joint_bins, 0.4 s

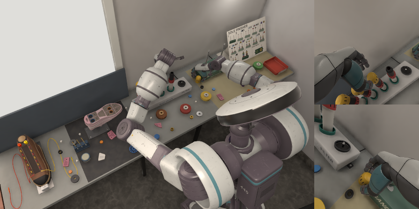R joints 56 54 -47 79 66 -45 -5, 781 -441 44, 0 -1 -100, 95 33 0, 53, tips 21 21 153, 34 95 154, 9 95 154. L joints 77 13 -53 94 28 -91 47, 787 -96 309, 2 -3 -100, -99 14 -2, 50, tips 21 -22 153, 34 -93 154, 8 -93 154. Torso joints 512. Base. Camera -110 476 1403, 50 -30 -81, -51 -86 1

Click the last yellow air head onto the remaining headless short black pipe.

128 128 128 128 128 128 128 115 128 128 128 128 128 128 128 128 128 129 128 129 128 129 127 128 106 128 128 129 128 127 129 128 128 128 128 128 128 128
